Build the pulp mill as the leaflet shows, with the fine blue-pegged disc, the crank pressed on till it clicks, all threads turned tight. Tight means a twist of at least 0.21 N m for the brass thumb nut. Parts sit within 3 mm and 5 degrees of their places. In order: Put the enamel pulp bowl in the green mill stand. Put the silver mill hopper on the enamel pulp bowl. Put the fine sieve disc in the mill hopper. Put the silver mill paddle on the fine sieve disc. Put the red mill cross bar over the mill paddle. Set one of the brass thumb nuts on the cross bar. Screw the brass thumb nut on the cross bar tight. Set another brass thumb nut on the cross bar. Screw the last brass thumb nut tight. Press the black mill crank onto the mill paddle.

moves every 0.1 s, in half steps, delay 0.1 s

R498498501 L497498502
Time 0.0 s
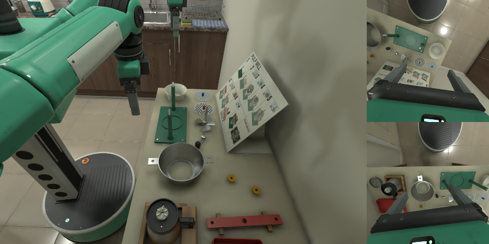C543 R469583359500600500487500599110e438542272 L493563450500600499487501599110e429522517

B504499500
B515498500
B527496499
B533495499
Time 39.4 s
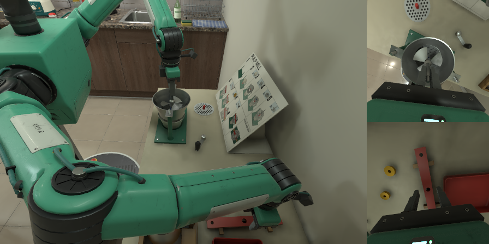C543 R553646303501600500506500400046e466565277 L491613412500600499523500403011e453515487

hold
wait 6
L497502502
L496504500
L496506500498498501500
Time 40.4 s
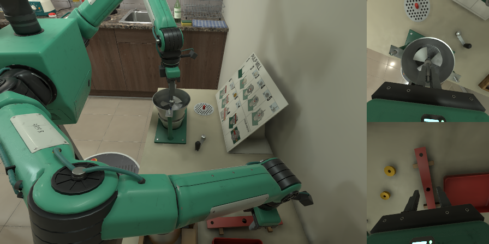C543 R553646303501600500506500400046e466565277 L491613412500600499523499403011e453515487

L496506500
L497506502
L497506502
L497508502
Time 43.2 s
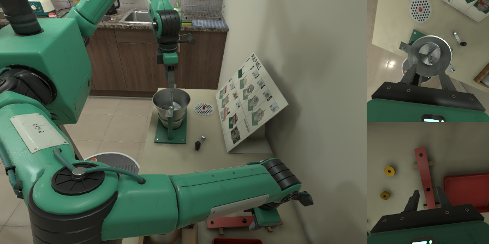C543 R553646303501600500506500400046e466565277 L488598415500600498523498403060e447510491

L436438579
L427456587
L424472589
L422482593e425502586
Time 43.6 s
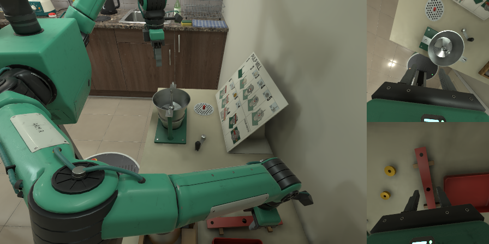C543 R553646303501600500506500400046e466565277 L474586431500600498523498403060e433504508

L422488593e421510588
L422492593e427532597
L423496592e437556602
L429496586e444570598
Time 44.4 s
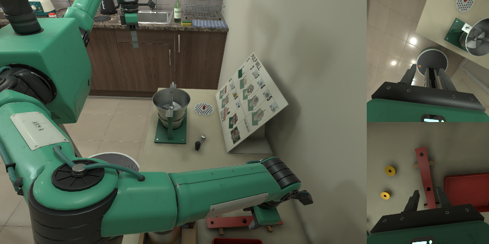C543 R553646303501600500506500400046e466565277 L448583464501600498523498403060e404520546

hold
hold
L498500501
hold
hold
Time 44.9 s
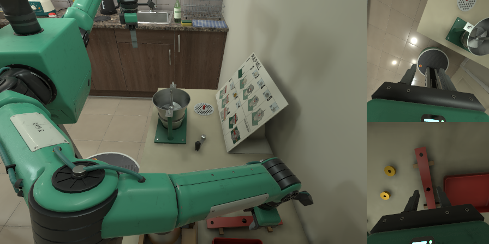C543 R553646303501600500506500400046e466565277 L447583465500600499523499403060e403521547

R501508502
R504520502
R504532502
R501536502
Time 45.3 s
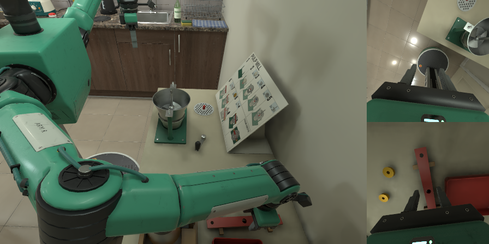C543 R554649303501600500506500400046e467566278 L447583465500600499523499403060e403521547

R498530501
R498518501500500500500
hold
hold
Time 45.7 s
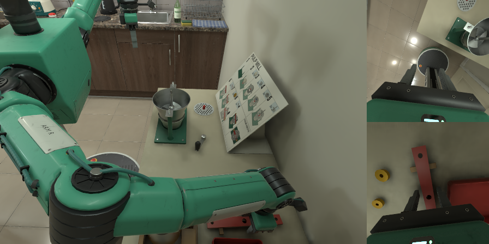C543 R554656303500600500506500400046e468570279 L447583465500600499523499403060e403521547

R498496501500500500460
R498498501500500500460
R498498501500500500460
hold
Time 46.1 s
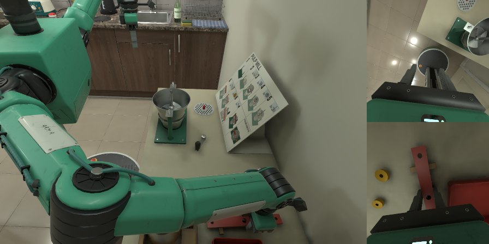C543 R554655303500600500506500400028e468570279 L447583465500600499523499403060e403521547

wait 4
R497498499
hold
hold
R497486499
R497472502
R490448518500494500500
R479432537500486500500
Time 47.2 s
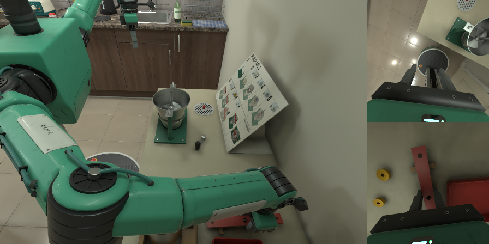C543 R554653303500600500506500400028e468569279 L447583465500600499523499403060e403521547

R463428561500480500500
R454434580500476500500
R448442590500470500500e494466502
R448448593501468502500e501468509
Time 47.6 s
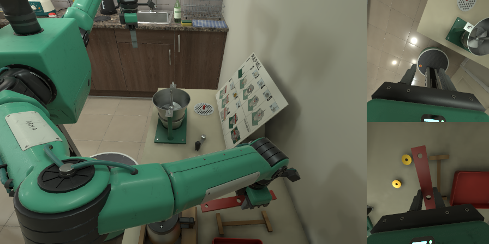C543 R547639315501600500519500402028e464562276 L447583465500600499523499403060e403521547

R446454594501466502500e502472511
R444456595501464502500
R444458595500460500500
R446458594500460500500
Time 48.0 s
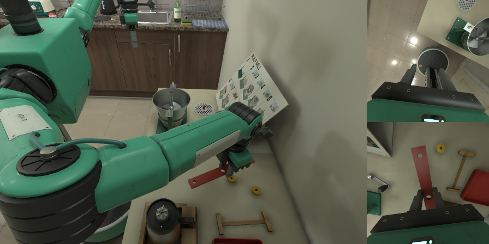C543 R536629335501600500544500410028e464555278 L447583465500600499523499403060e403521547

R446458594501460502500
R447458596501460502500e521472536
R446458594500460500500e522470543
R446458594500458500500e524472544
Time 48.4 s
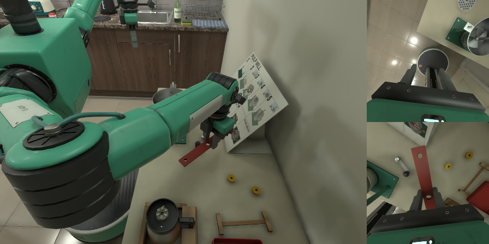C543 R524621355501600500569500427028e467550283 L447583465500600499523499403060e403521547

R445458592501458502500e524474549
R445458592501460502500
R447458591500462500500
R446458594500462500500
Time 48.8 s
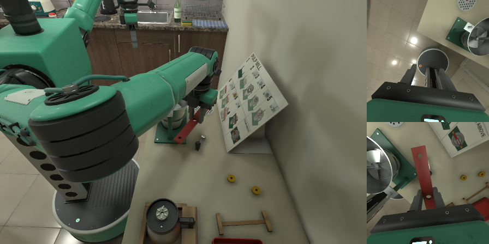C543 R513612376500600500588500452028e472544293 L447583465500600499523499403060e403522547

R444460595501464502500
R444464595501468502500e523472573
R443470596500470500500e522472579
R443480596500472500500e521482581
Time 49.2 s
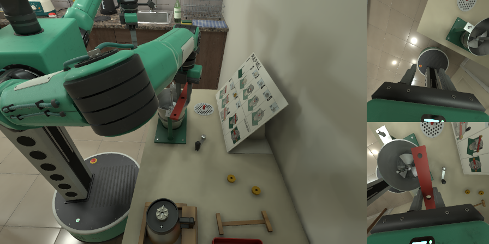C543 R502604396500600500597500477028e477538307 L447583465500600499523499403060e403521547

R451500583500478500500e520494573
R463518564502484499500e519504559
R478524536503490501500e514510534
R489522512501494502500
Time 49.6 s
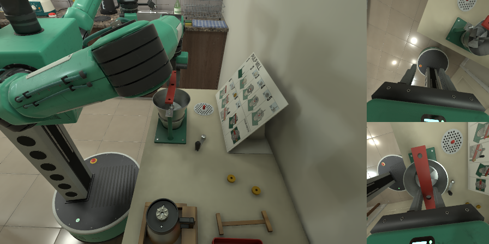C543 R491604415501600499600499494028e481536323 L447583465500600499523499403060e403521547

R496512500
R498504497
hold
hold
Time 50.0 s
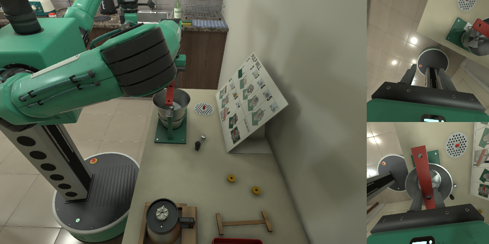C543 R490607416500600500600500497028e482537325 L447583465500600499523499403060e403521547

hold
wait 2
R500498496
hold
hold
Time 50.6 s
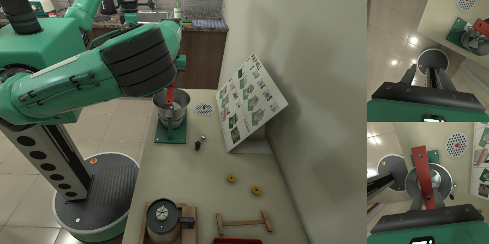C543 R490607416500600500600500497028e482537325 L447583465500600499523499403060e403521547

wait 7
R497502499
R497506499
R496510498
R498510497
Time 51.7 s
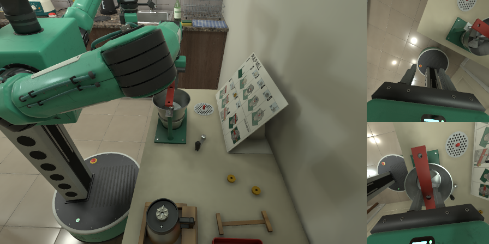C543 R490609416500600500600500497028e482538325 L447583465500600499523499403060e403521547

R499508498
R499508498
R499508498
R498508497
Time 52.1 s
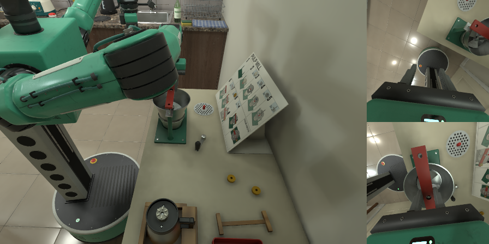C543 R490611416500600500600500497028e483539325 L447583465500600499523499403060e403521547

R498508497
R499508498
R497508499
R497508499
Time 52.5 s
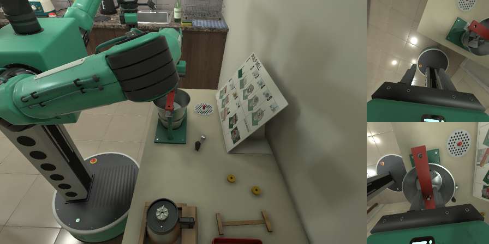C543 R490613416500600500600500497028e484540325 L447583465500600499523499403060e403521547

R499508498
R498508497
R498508497
R499508498
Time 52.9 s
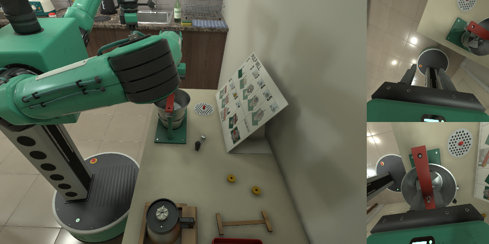C543 R490616416500600500600500497028e484541325 L447583465500600499523499403060e403521547

R499508498
R497508499
R496508498
R496510498
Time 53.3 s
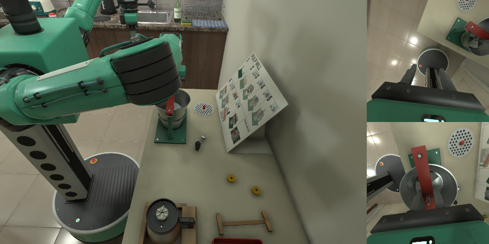C543 R490618416500600500600500497028e485542326 L447583465500600499523499403060e403521547

R498510497
R499506498
hold
hold
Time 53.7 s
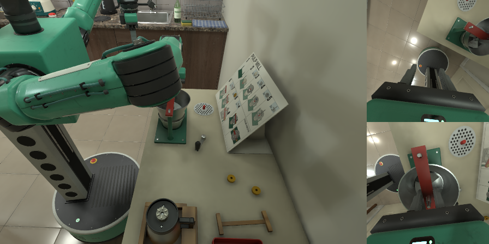C543 R490620416500600500600500497028e485543326 L447583465500600499523499403060e403521547

R496498498500498500517
hold
R499500498
hold
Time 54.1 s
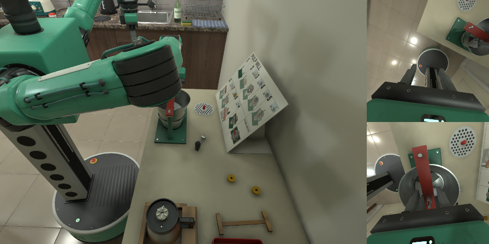C543 R490620416500600500600500498045e485544326 L447583465500600499523499403060e403521547

R499498498
R499484498
R498468497
R498442497
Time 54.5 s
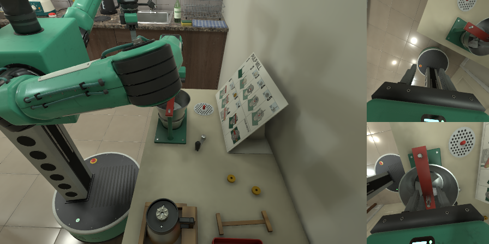C543 R490617416500600500600500498045e484542325 L447583465500600499523499403060e403521547

R498416497500500500506e481460493
R509400485e476456485
R522404467e476466470
R541448441500498500500
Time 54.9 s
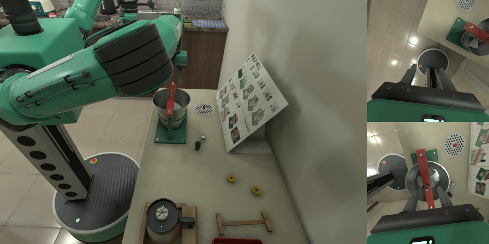C543 R492600414500600500600500498051e481536323 L447583465500600499523499403060e403522547

R559498417500496500500
R567536408500494500500
R564550411500494500500
R560558416500494500500e493542445
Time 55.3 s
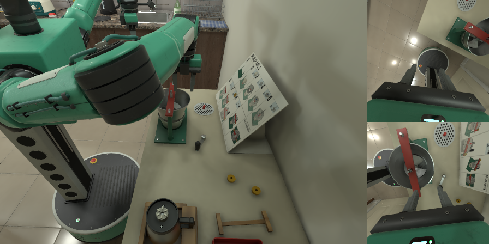C543 R504601397500600500600500501051e478538310 L447583465500600499523499403060e403522547

R557562418499496498500e491540449
R557562418499494498500e491542453
R557564418499494498500e493542459
R560564419500494500500
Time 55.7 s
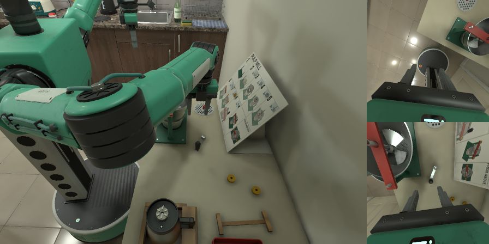C543 R519616377500600500600500506051e476550296 L447583465500600499523499403060e403522547

R558564420500494500500
R558562420501494497500
R557562418501496497500
R557562418499496498500
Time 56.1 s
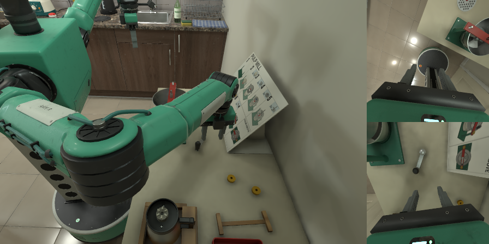C543 R531629362500600500600500510051e474557290 L447583465500600499523499403060e403522547

R556562421500496500500e499530491
R554558425500496500500e501532494
R548552434499496498500e503532498
R535538451
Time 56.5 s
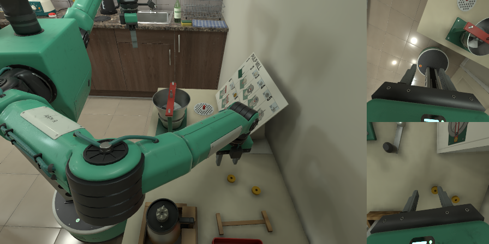C543 R543642345500600500599500513051e473565287 L447583465500600499523499403060e403522547

R521522470
R509508487
hold
hold
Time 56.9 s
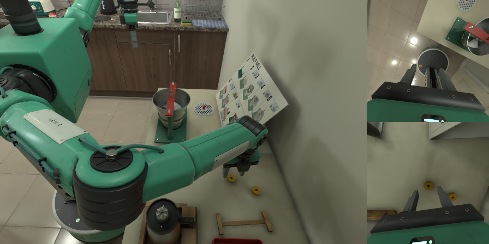C543 R548647339500600500599500513051e474568286 L447583465500600499523499403060e403521547

hold
R498498501
hold
R498498504
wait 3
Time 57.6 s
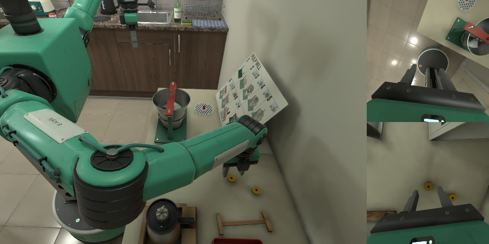C543 R548647340500600500599500513051e474568287 L447583465500600499523499403060e403521547

R499510503
R500524504
R502534503
R500538500
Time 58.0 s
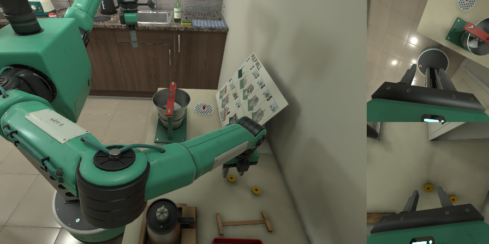C543 R548650340500600500599500513051e475570288 L447583465500600499523499403060e403521547

R497530499
R497518499
R497506499
hold
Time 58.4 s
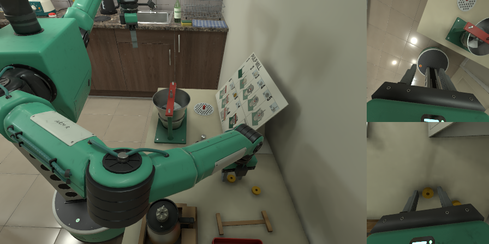C543 R548656340500600500599500513051e476573288 L447583465500600499523499403060e403521547

R498498501500500500460
R498498501500500500460
R498498501500500500460
hold
